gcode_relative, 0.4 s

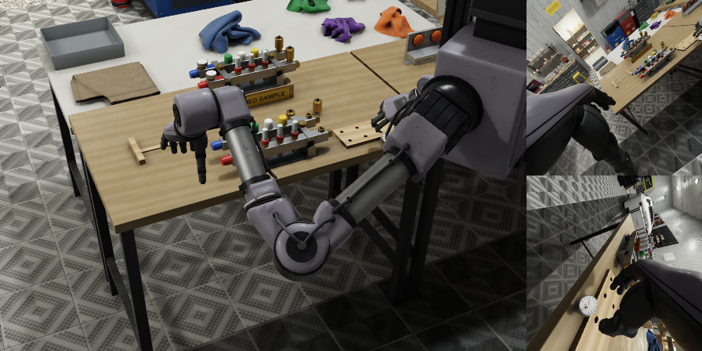R 450 -501 74, 44 -30 -84, 57 82 1, 54, tips 15 12 125, 24 81 125, 5 82 125, -11 40 66, -27 38 60. L 480 400 458, 0 0 -100, -82 57 0, 96, tips 15 12 123, 26 -105 124, 5 -106 125, -16 -106 122, -40 -102 103. Base. Camera -329 1270 1335, 46 -64 -61, -81 -58 -1

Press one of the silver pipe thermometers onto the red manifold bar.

T1 G91 G1 X-6.0 Y-3.3 Z-11.1 A-1.1 B-1.1 C5.8 S54.3
